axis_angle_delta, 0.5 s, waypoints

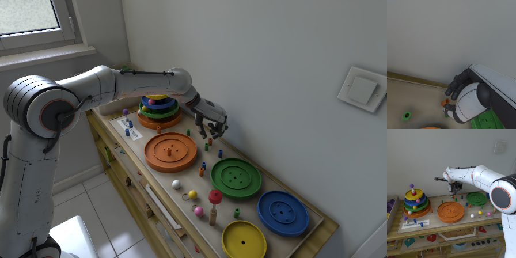R 732 128 68, 1 0 -100, 91 -42 1, 20, tips 21 46 176, 33 87 178, 8 87 178, -14 57 94, -31 56 85. Base. Camera 215 -412 663, 49 62 -61, 79 -61 2

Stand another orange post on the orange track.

position: 0.3 -0.2 -2.4; rotation: 0.01 0.99 -0.14 0.1; thumb: 0.0 0.1 0.0; ring: 0.0 0.0 -0.1; little: 0.0 -0.1 -0.1
base: 0.0 0.0 0.0
